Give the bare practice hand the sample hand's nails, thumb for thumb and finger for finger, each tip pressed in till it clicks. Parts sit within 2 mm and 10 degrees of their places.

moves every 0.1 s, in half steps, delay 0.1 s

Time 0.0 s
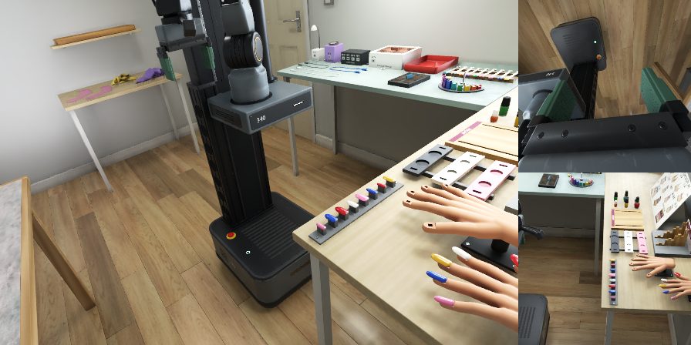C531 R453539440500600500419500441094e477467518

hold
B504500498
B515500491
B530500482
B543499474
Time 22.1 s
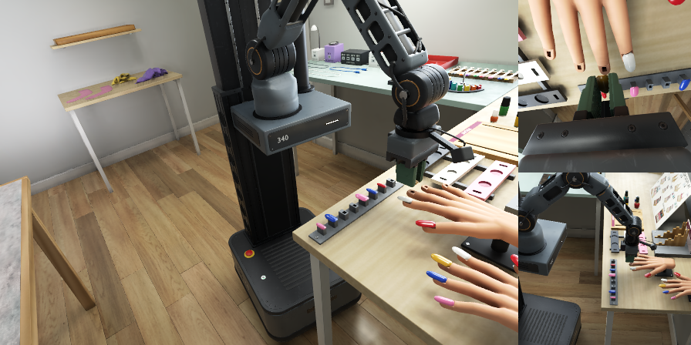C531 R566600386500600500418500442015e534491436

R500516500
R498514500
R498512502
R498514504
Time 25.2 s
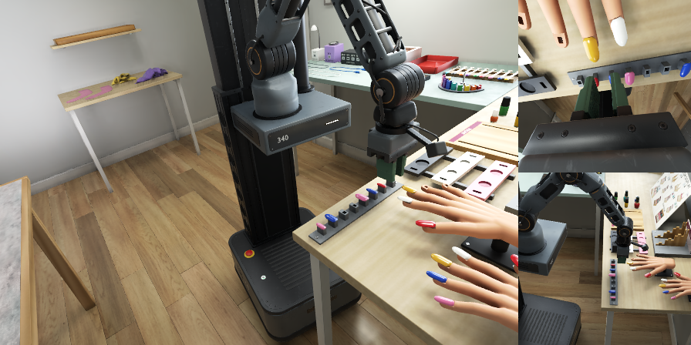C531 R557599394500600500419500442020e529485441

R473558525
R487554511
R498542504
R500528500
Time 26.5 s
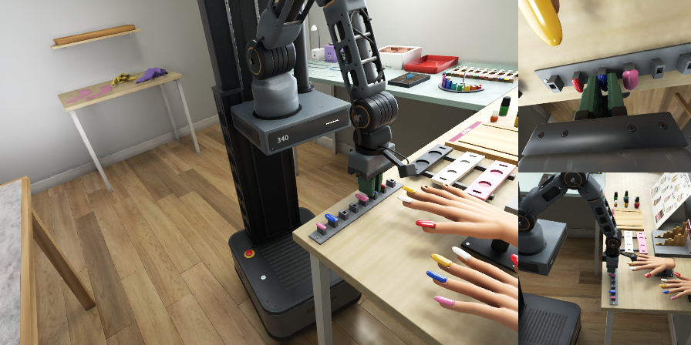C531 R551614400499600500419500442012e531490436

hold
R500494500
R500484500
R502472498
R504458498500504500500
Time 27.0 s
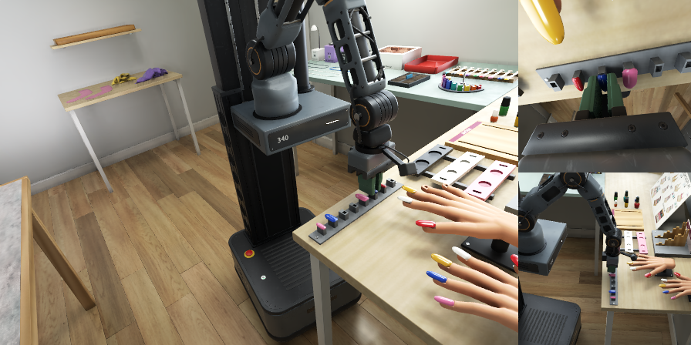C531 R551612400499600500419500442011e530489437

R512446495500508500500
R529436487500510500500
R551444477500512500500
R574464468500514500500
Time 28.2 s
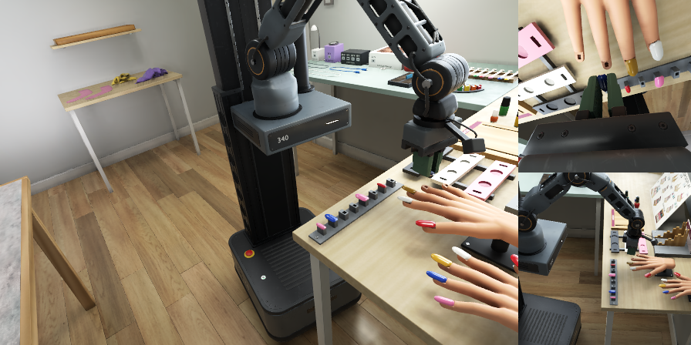C531 R576597389499600500409499459011e538491439

hold
R496512498
R492524498
R494530498
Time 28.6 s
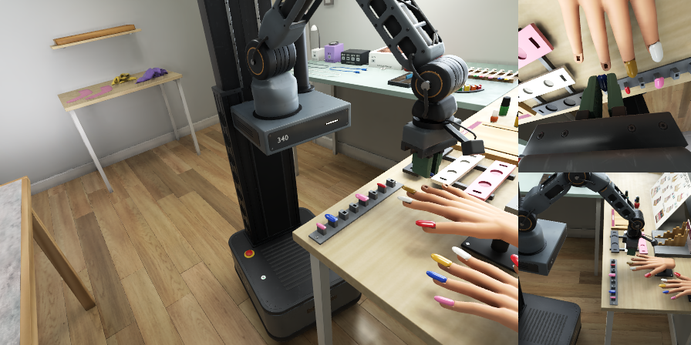C531 R576599389499600500409500459011e538491439

R496526498
R498520498
R498514500
R500512502
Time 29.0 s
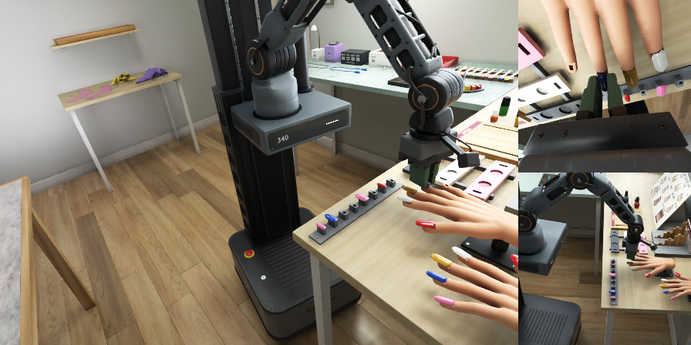C531 R575604389500600500409500459011e539494437

R498512504
R496516504
R496518506
R496520506
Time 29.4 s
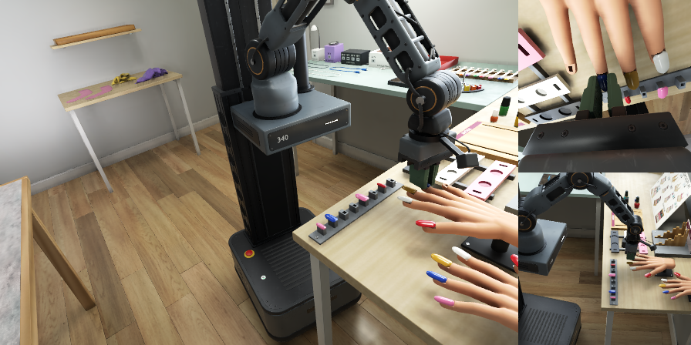C531 R575605389500600499409500459011e539494437

hold
R498510502
R498502500
hold
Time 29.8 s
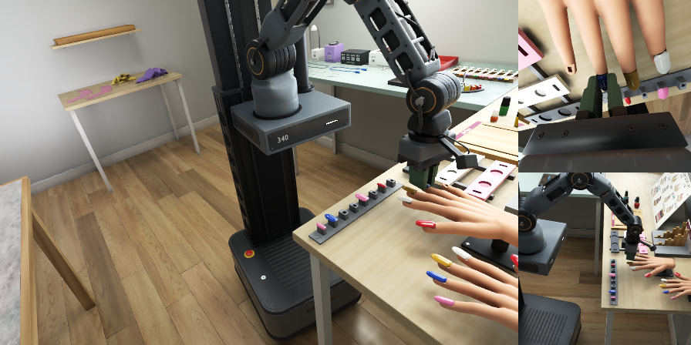C531 R575605389500600499409500459011e539494436

hold
R500502500500500500510
R500502500500500500506
hold
hold
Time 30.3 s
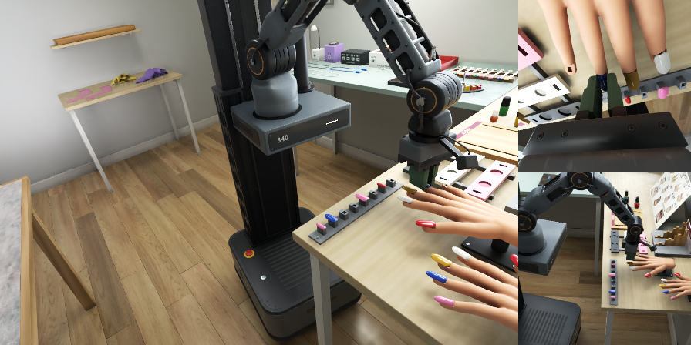C531 R575605389500600500409500459015e539495436

R500496500
R498484500
R492472498
R470468492500498500500
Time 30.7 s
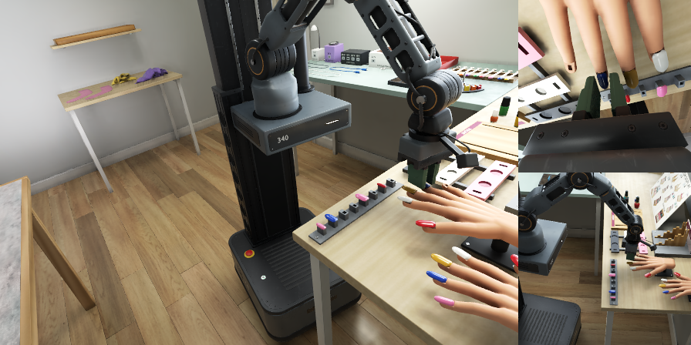C531 R574603389500600500409500459017e539494437

R445474487502494500500
R419484482500492500500
R403494477500490500500
R393500477500490500500
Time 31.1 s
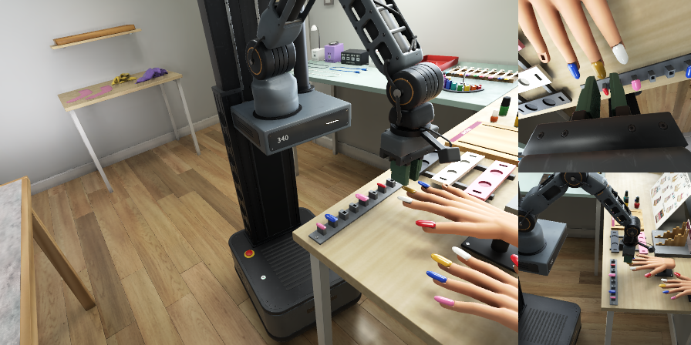C531 R562599386500600500411500455017e532489437

R391500474500490500500
R389500474500488502500
R391500474500488502500
R391504474500488502500
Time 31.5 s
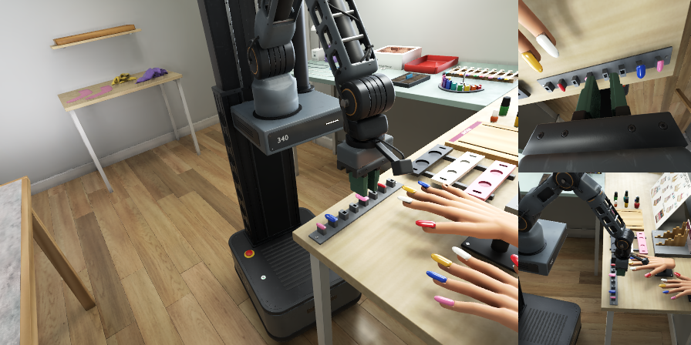C531 R539598380500600500415500448017e521487435

R395512477498490500500
R415534482498492500500
R439554487500494502500
R468558490500496502500
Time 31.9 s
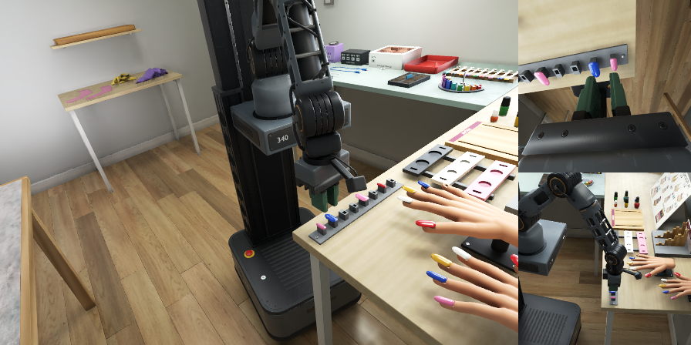C531 R519603376501600500419500442017e511488431

R488552495
R498536500
R500524500
hold
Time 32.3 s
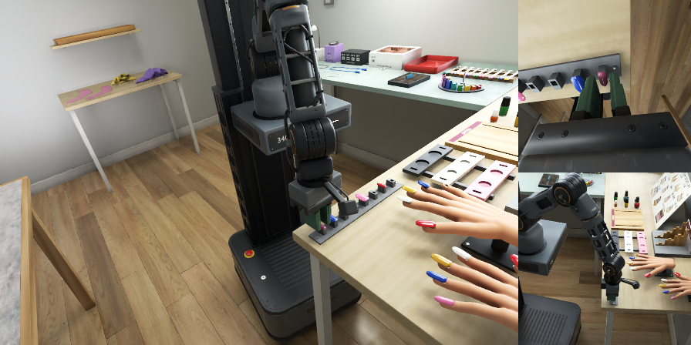C531 R516613375500600500419500441017e510494425

hold
R500500500
hold
R500500500500500500483
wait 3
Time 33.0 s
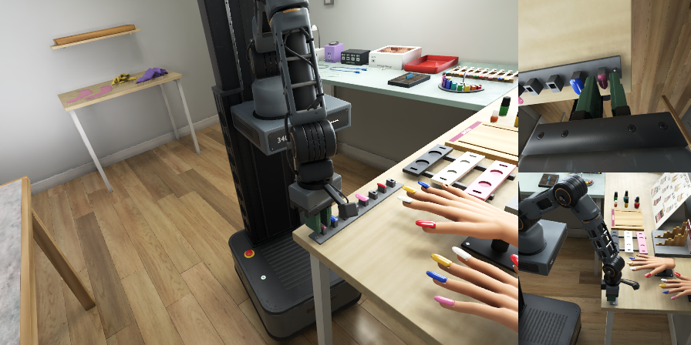C531 R516614375500600500419500441017e510495424

hold
hold
R500498500
R500488500
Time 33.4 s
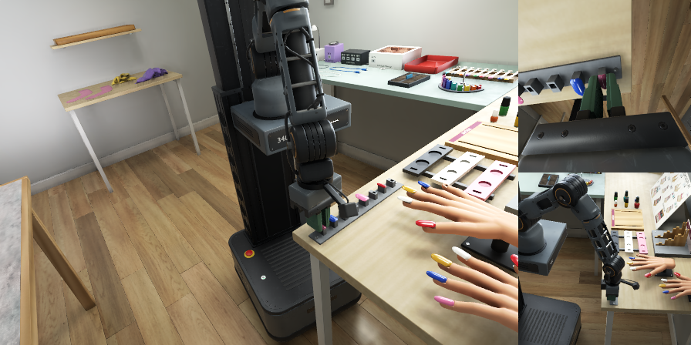C531 R516614375500600500419500441010e510495424

R500474500
R504456500
R512440503500502500500
R538434506500508500500
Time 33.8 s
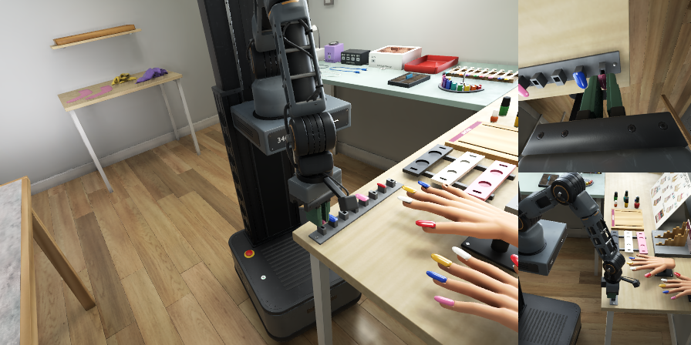C531 R516609375500600500419500441010e510492427

R568438511502512500500
R593460517502514500500
R607484519500516500500
R613498522500518500500
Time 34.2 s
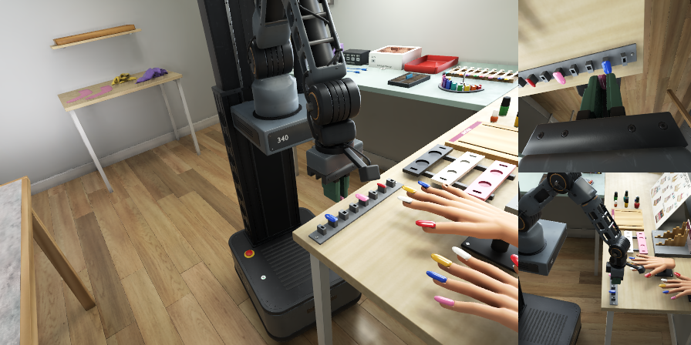C531 R529596377499600500415499447010e515485434

R615502522500520498500
R615502520500520498500
R615504522500520498500
R615504522500520498500
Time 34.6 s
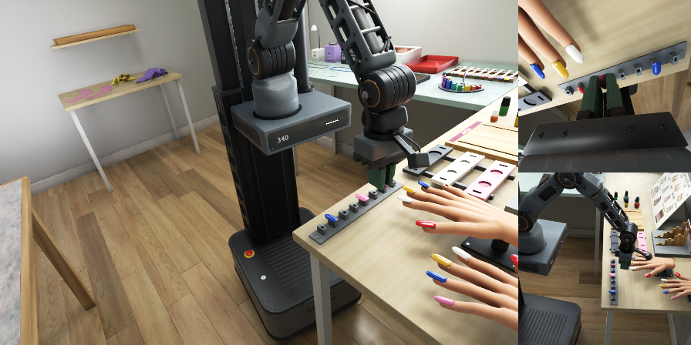C531 R553596382499600500408499460010e526487436

R613504520500518498500
R601502517500518500500
R587502516500518500500
R567500513500516498500
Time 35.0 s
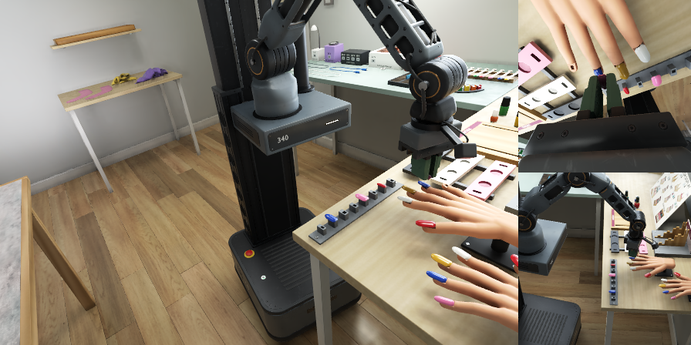C531 R576597386499600499404499473010e538492438

R548500508500512498500
R524500503
R508500500
hold
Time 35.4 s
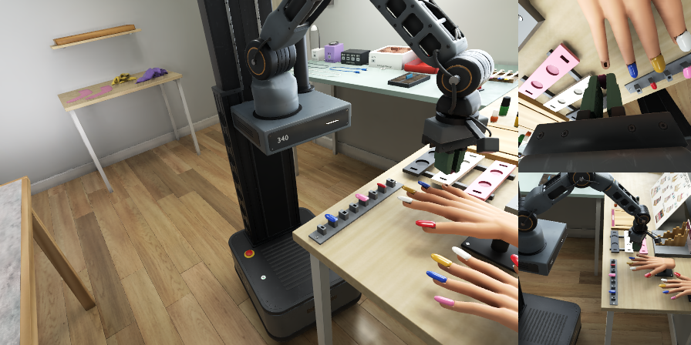C531 R587597388500600499402500481010e543495439

hold
R496514500
R492526500500502500500
R492530498
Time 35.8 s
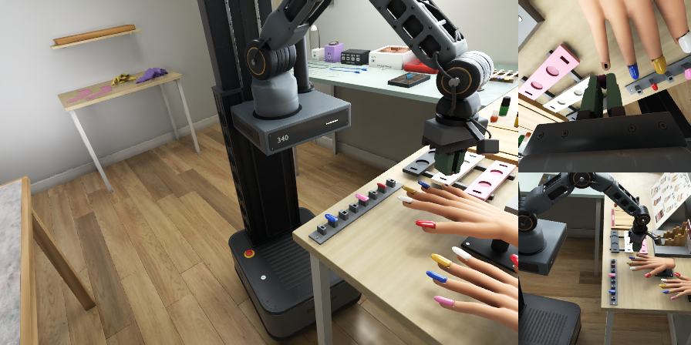C531 R586599388500600500402500481010e543495439

R496526498
R498520500
R498514502
R498510502
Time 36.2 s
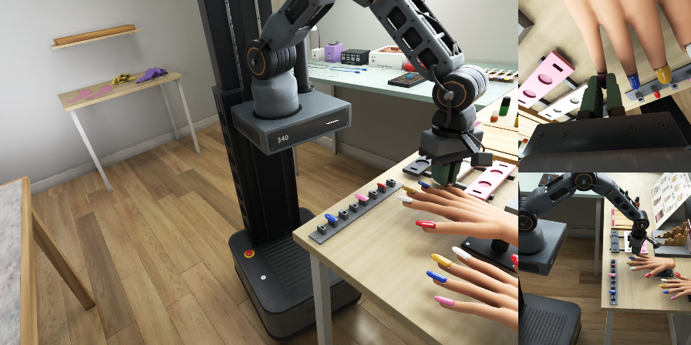C531 R586604388500600500402500482010e544498437

R498512502
R498516502
R498518504
R496516504
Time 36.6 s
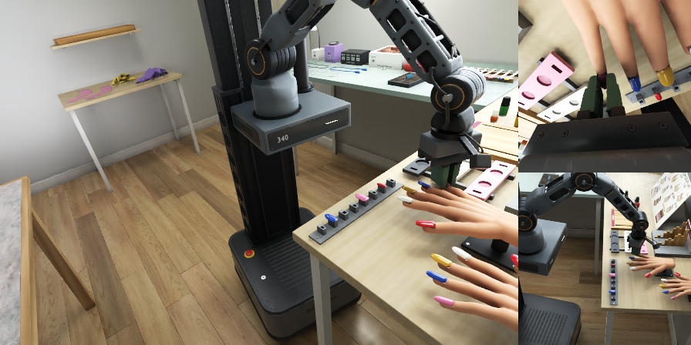C531 R586605388501600499402500482010e544498437

hold
R498508502
R498502502
R498500500
hold
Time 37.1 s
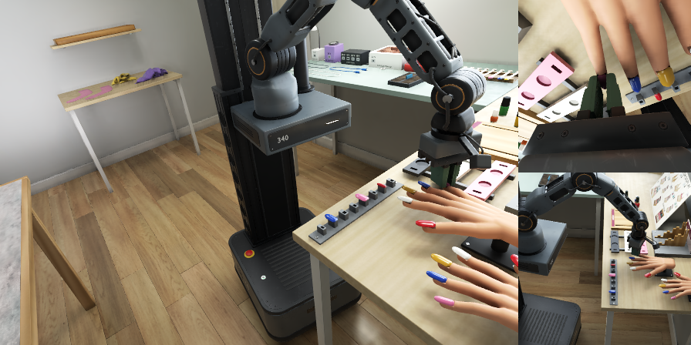C531 R586605388500600499402500482010e544498437

hold
R498500500502500500510
R498500500500500500505
R498500500500500502500
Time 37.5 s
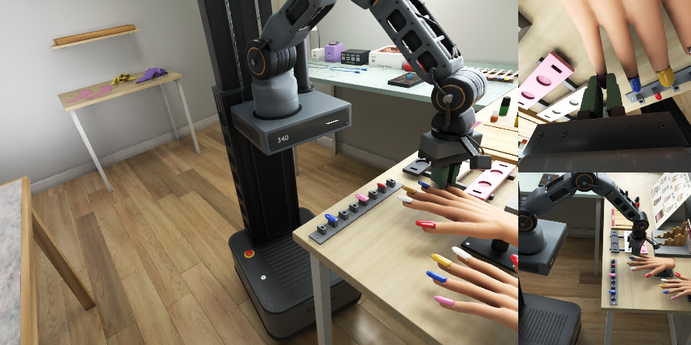C531 R586605388500600500402500482010e544499436

hold
R500500500
hold
hold
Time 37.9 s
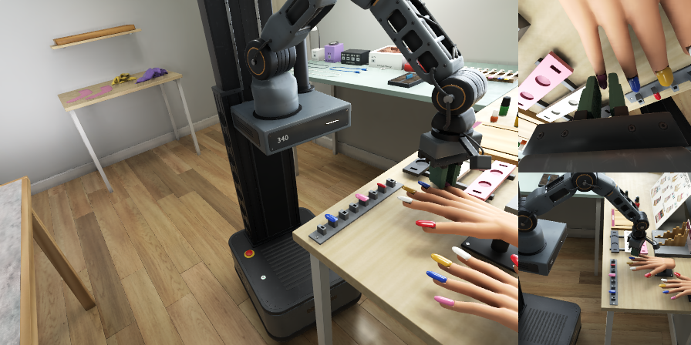C531 R585605388499600500402499482015e544499436

hold
R500496500
R500490500502500500500
R500486500
R500486500502500500500
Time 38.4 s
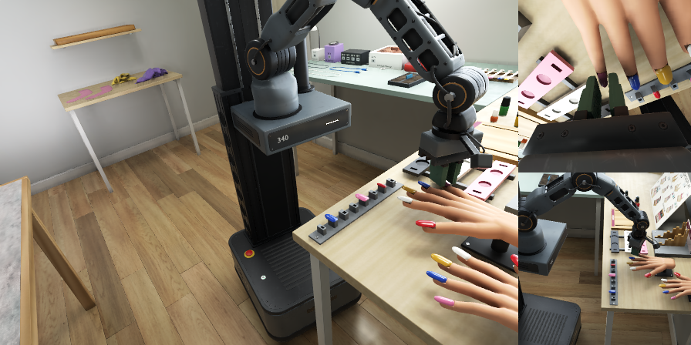C531 R585604388499600501402499482015e544498437

R500490500
hold
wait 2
R500500500500500500485
hold
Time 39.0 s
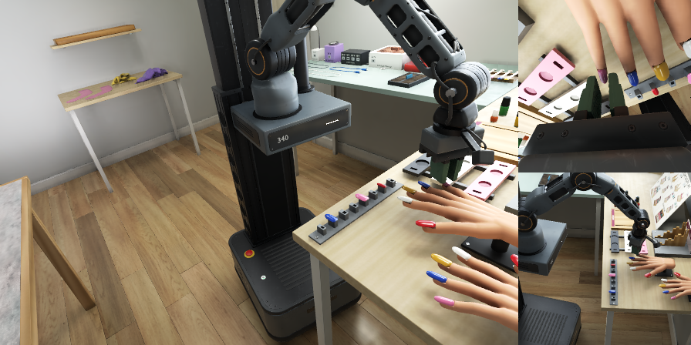C531 R585602388499600501402500482015e544498437

hold
hold
hold
hold
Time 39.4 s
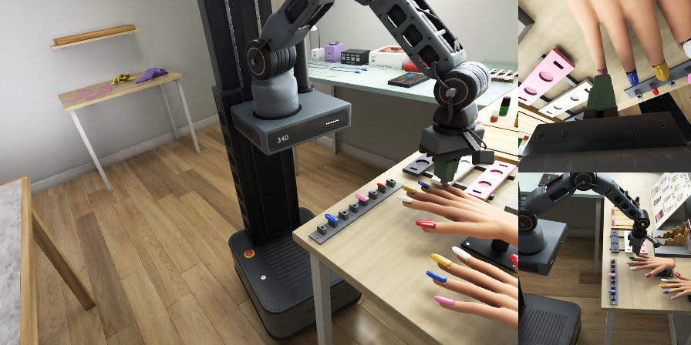C531 R585602388499600501402500482000e544498437

R500506500
R500516502
R498524502
R498524504
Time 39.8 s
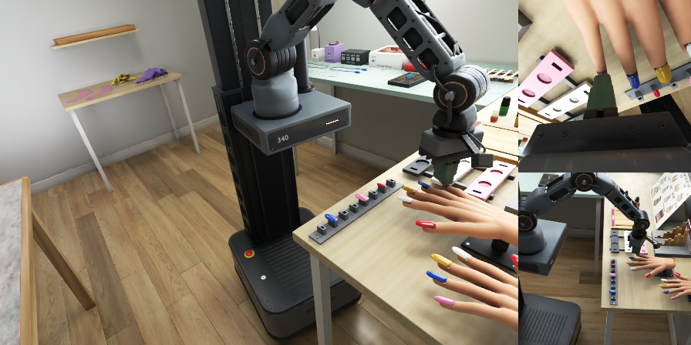C531 R586604388499600501402500482000e544498437

R496526504
R496528504
R496518504
R498498500
